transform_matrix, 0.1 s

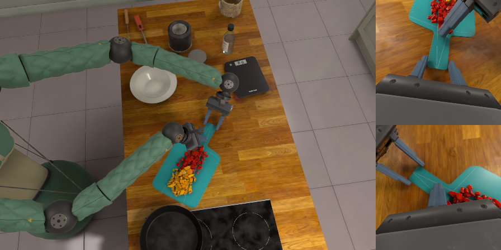R 870 504 26, 47 42 -78, 67 -74 1, 0. L 875 590 15, -5 -74 -67, -100 7 0, 52. Camera 1035 34 1240, -19 38 -91, 91 41 -2
right matrix: 0.574 0.669 0.472 0.870 0.522 -0.743 0.419 0.504 0.631 0.006 -0.776 0.026; gripper: 0.000
left matrix: -0.044 -0.998 -0.049 0.875 -0.669 0.066 -0.740 0.590 0.742 0.000 -0.670 0.015; gripper: 0.052

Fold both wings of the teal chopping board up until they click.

right matrix: 0.574 0.670 0.471 0.870 0.522 -0.742 0.419 0.505 0.631 0.005 -0.776 0.020
left matrix: -0.043 -0.998 -0.050 0.875 -0.672 0.066 -0.737 0.590 0.739 0.002 -0.674 0.013; gripper: 0.040
